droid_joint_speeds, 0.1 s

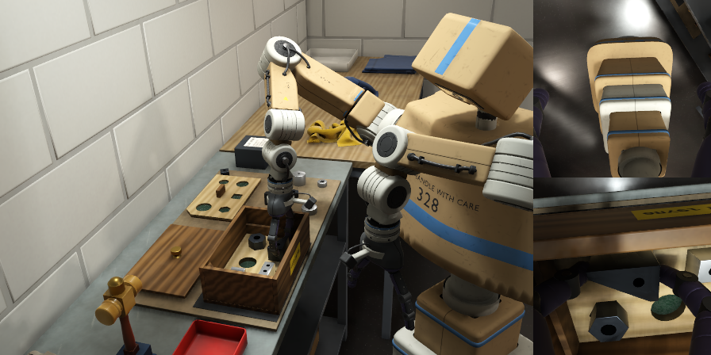R joints -35 134 32 134 -54 12 134, 309 -331 68, 4 3 -100, 86 51 5, 53, tips 0 -34 145, 0 36 146. L joints 124 -3 -99 92 -78 30 -84, 345 35 147, 0 0 -100, 0 -100 0, 126, tips 0 75 146, 0 -74 147. Torso joints 408. Camera 925 590 815, -48 -75 -45, -83 56 -6

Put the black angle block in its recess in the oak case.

[-0.13, 0.03, -0.02, -0.01, 0.06, -0.13, 0.01, 0.69, 0.000, 0.000, 0.000, 0.000, 0.000, 0.000, 0.00, 0.00, 0.00, 0.00, 0.00, 0.00, 0.00, 0.00, 0.000, 0.000, 0.000, 0.000, 0.000, 0.000, 0.000]
